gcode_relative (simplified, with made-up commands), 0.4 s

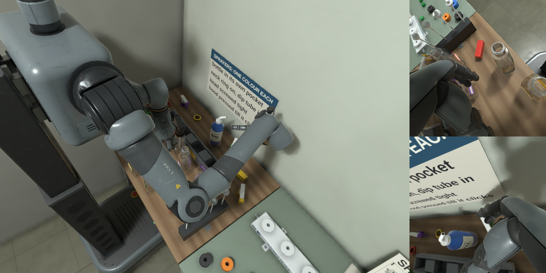R 524 -277 235, -22 86 -47, 79 -12 -60, 96, tips 17 -13 122, 29 106 123, 6 107 125, -18 107 121. L 243 -89 204, 5 42 -91, 9 90 42, 96, tips 17 13 122, 29 -106 123, 6 -107 125, -18 -107 121. Base. Camera -44 -591 907, 48 43 -77, 74 -66 9

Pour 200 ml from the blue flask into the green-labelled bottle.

T1 G91 G1 X15.8 Y57.1 Z17.4 A22.8 B-18.9 C9.7 S96.0
